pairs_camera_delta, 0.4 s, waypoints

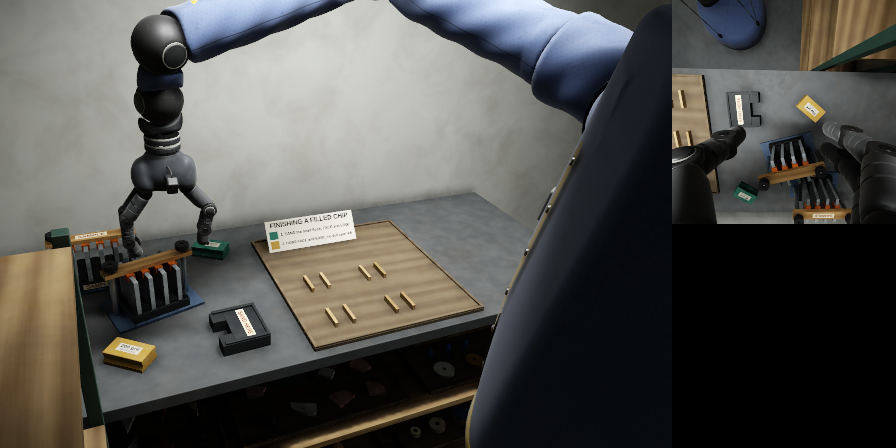R -310 28 1061, -7 88 46, -93 11 -35, 99, tips 0 -62 176, 15 60 178, -15 61 178. Camera 1654, 5 -88 -46

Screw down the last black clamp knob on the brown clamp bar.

position x=+3 y=+0 z=-2 rotation rx=-0.3 ry=+0.3 rz=-0.5 grip=+1 thumb thumb_x=+0 thumb_y=+0 thumb_z=+0 index index_x=+0 index_y=+0 index_z=+0 middle middle_x=+0 middle_y=+0 middle_z=+0
